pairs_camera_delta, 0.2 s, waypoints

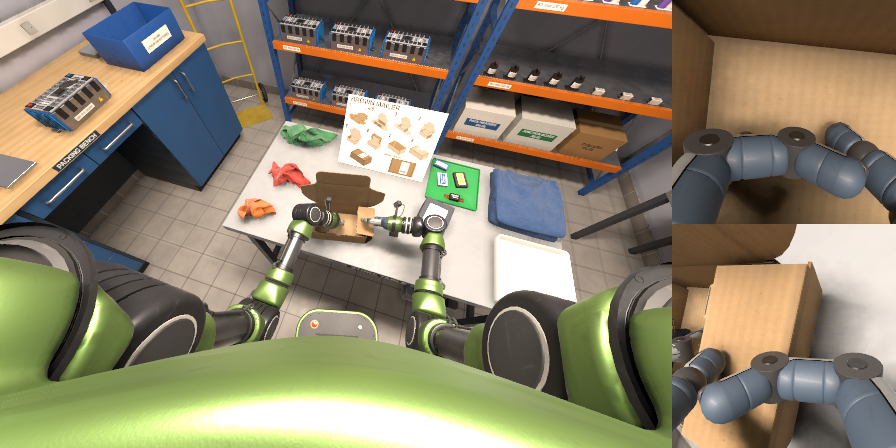R 150 -12 904, -53 -10 84, 84 5 54, 24, tips 0 -46 146, 12 -22 98, -12 12 147. L -32 -7 955, -4 7 100, 99 11 3, 18, tips 0 34 146, 12 21 98, -12 -23 148. Base. Camera 872, 0 -45 -89

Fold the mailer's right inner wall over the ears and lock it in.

R: position x=-18 y=+0 z=+9 rotation rx=-3.2 ry=+11.0 rz=+0.6 grip=-1 thumb thumb_x=+0 thumb_y=+0 thumb_z=-1 index index_x=+0 index_y=+1 index_z=+1 middle middle_x=+0 middle_y=-1 middle_z=+0 | L: position x=+0 y=+6 z=+9 rotation rx=-0.4 ry=+0.5 rz=+0.0 grip=+4 thumb thumb_x=+0 thumb_y=+6 thumb_z=+1 index index_x=+0 index_y=+0 index_z=+0 middle middle_x=+0 middle_y=+3 middle_z=+1 | base forward=+0 left=+0 turn_left=+0.0
